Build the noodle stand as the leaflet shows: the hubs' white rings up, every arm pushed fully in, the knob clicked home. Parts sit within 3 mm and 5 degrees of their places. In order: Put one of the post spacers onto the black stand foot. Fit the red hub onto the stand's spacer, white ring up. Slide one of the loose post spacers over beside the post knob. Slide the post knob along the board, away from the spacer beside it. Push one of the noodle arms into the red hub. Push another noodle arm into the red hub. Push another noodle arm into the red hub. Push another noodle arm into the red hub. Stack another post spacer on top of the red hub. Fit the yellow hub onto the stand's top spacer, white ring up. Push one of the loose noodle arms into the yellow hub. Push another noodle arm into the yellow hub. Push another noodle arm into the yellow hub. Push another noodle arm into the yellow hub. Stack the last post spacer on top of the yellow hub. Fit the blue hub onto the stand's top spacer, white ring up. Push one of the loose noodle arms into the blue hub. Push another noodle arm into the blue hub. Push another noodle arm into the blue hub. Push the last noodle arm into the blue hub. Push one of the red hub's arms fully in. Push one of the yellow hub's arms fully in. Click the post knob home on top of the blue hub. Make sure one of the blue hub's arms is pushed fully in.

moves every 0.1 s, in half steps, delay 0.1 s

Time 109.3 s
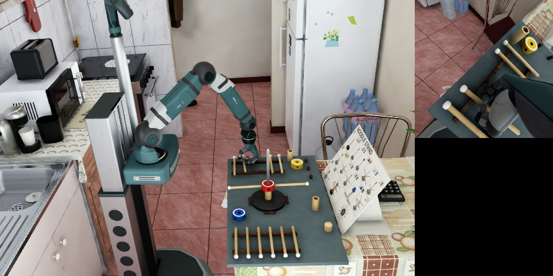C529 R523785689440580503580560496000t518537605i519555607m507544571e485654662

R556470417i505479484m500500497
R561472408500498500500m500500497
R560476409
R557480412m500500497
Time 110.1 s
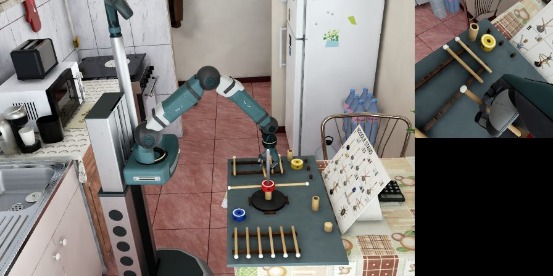C529 R544775658440580503580560497000t518537606i519554608m507544564e490653643

R503502477500504500500
hold
R500500500
hold
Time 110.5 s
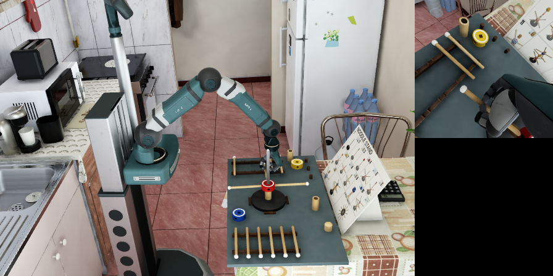C529 R545775652440580504580560495000t518537606i519554608m507545563e491654640

hold
hold
R500498496500502500500
R499498488500504500500
R499498484500504500500
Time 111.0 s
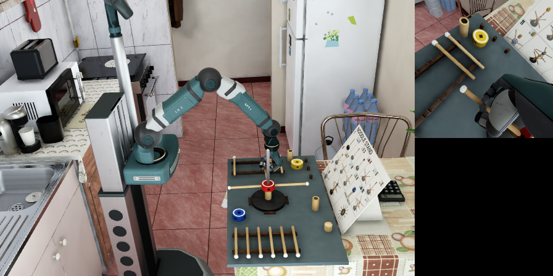C529 R545775652440580504580560494000t518537606i519554608m507545563e491654640

R499498484
R499496488
R499494493
R498492495i505479482
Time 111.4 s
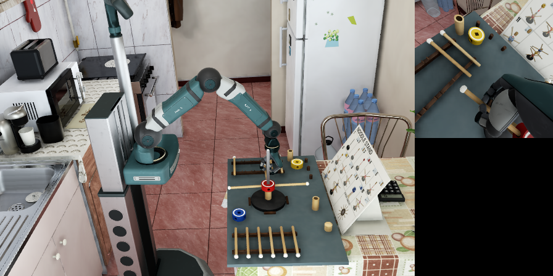C529 R545775649440580505579560493000t518537606i519554608m507545563e490653639

R499492493
R499492488
R500494487
R498496486
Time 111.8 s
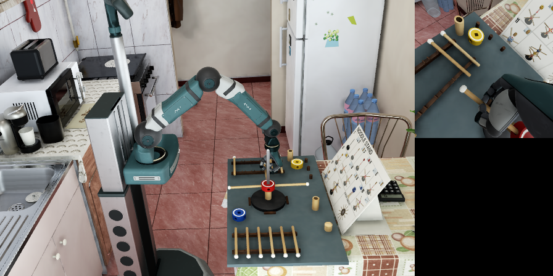C529 R545774649440580505580560493000t518537606i519554608m507545563e490652638

R499496484
R500496482t502520488
R500498482
R498498481
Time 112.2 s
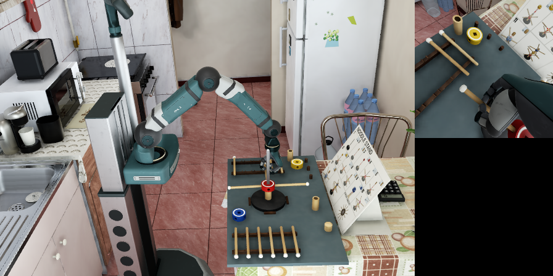C529 R545773647440580505580560493000t518537605i519554608m507545563e489652637

R498498483
hold
R500500491
R499500497
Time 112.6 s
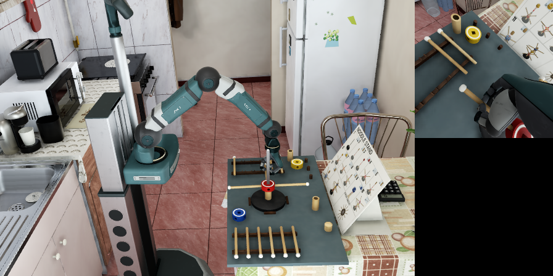C529 R545773646440580505580560493000t519537605i519554608m507545563e489652637

R500500504t501520489i505479481
R500498509
R500498509
hold
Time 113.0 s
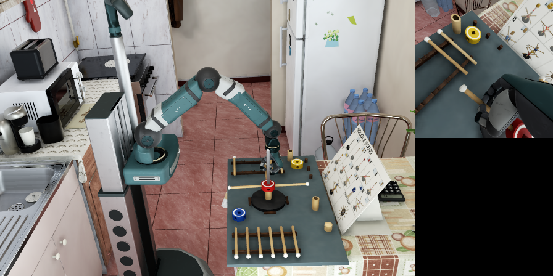C529 R545773646440580505579560493000t518537606i519554608m507545563e489652637

R500500504
hold
R500500504
hold
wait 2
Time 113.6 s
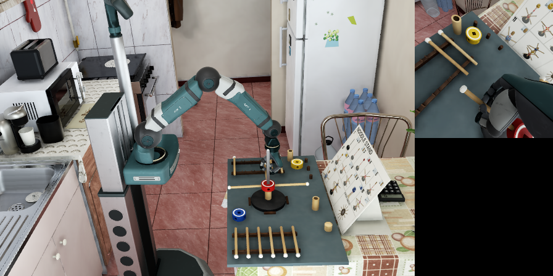C529 R545773647440580506579560493000t517537606i519554608m507545563e489652637

R500498496
R499498488
R500498487
R500498487
R500498487
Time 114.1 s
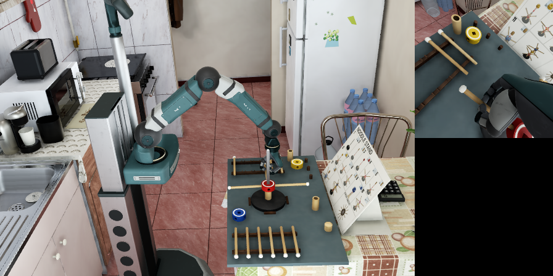C529 R545773646440580505580560493000t518537606i519554608m507545563e489652637

hold
R498500495
R500500500
R501498503t501519490i505478480
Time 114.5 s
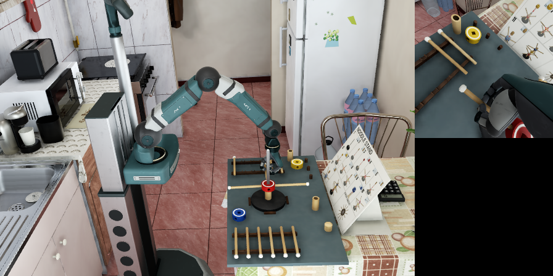C529 R545772646440580505580560493000t518537606i519554608m507545563e489652637

R501496503t501515493i504482486
R500496504t500505498i501493496
Rt501499500i500501500
Rt501497501i500503500
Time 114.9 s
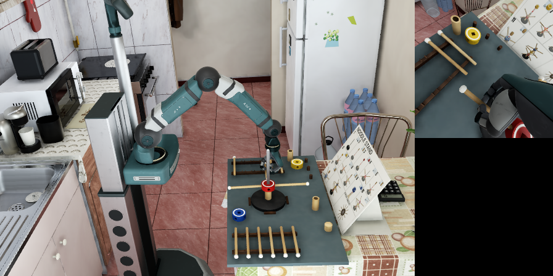C529 R545772646440580505579560493000t518536606i519554608m507545563e489651637

Rt501495501i500505500
Rt499491499i499512499m500499505
Rt499494500i499509499m500498507
Rt499497500m500499509
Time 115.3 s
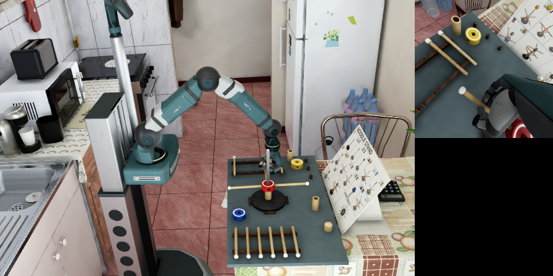C529 R545772647440580505579560493009t518529606i518563608m507544565e489651637

hold
Rm499501504
hold
Rm500500502
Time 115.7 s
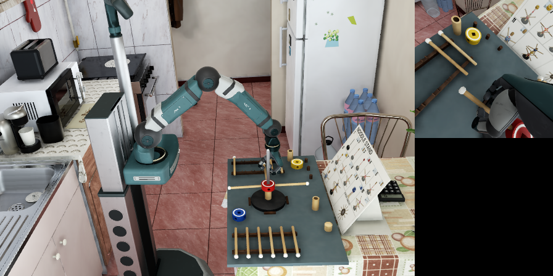C529 R545772647440580505579560493012t518528607i518566607m507543572e489651637

R501498498m500500501
R510486498
R519472498501502498500
R514466507500504496500
R502464523502504492500t500501500
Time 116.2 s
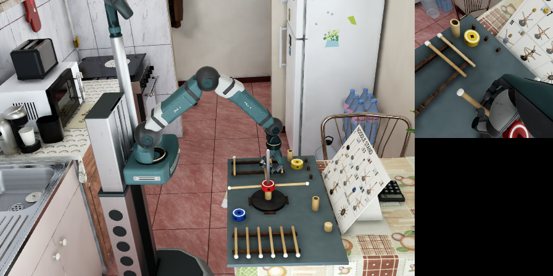C529 R546770646440580505580560493012t518528607i518566608m506544574e489651637

R477464549503506486500t500504499i500497499m500500499
R455468569503508481500t500502500i500498500m500500501
R440482586504498484500t500504498i500496498m500500499
R434504594504486493500t500499500i500500501m500500501
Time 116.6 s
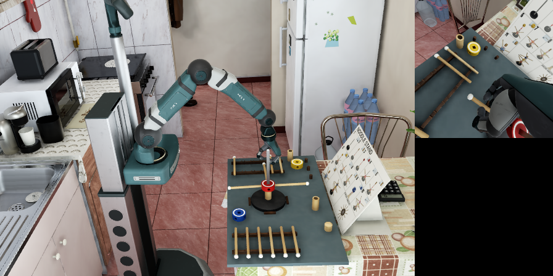C529 R543762656449585510585552490009t518530606i518564607m506544574e480643640

R434530597500474504500t500503499i500496499m500500499
R434548592495466513500t500498501i500501501m500500501
R435556588494470517500t500502499i500497499m500500499
R434556581494484515500t500498501i500501501m500500501
